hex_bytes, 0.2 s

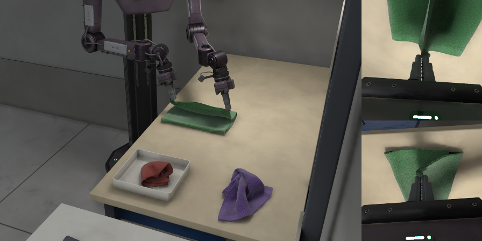R -33 849 1670, 27 94 -20, 35 10 93, 2. L 205 848 1573, 24 94 -26, 34 17 93, 2. Base. Camera 1737, 0 50 86, 100 0 0

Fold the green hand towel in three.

86B6B394D82A8C0811FED8766B69557777AB84FFFF800800800
